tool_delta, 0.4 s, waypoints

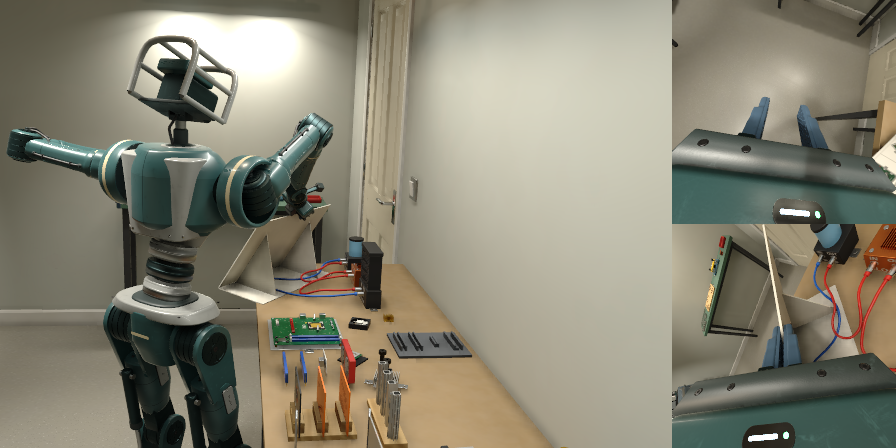R -102 483 2211, 5 58 81, 70 56 -45, 3. L -700 471 2198, -12 79 61, 98 0 20, 40. Base. Camera 740, 1 23 97, 100 -5 0

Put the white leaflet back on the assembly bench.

R508513497494506506497 L500501499500500499500 B500500500
